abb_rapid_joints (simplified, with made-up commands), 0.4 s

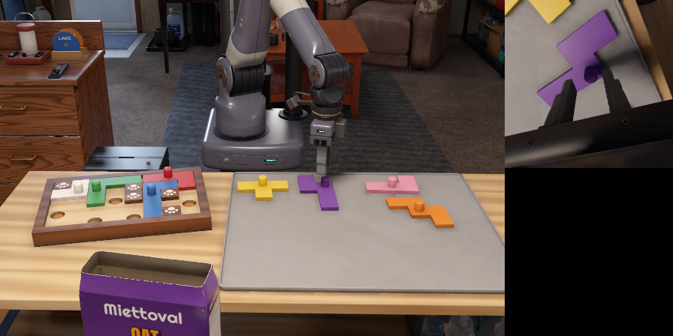R joints -30 30 94 0 57 135, 421 210 929, 0 -1 -100, -97 26 0, 36. Torso joints 479. Base. Camera 1693 95 1548, -90 -3 -44, -3 100 -1
MoveAbsJ [-30.2,29.9,93.9,-0.2,56.5,135.3], v10, fine, tool0;
g_MoveTo 35.7;
Set_torso [479.5];
Set_base [0.0,0.0,0.0];

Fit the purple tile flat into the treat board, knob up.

MoveAbsJ [-30.6,31.1,93.9,0.2,55.1,135.7], v30, fine, tool0;
Set_base [0.0,0.1,0.0];
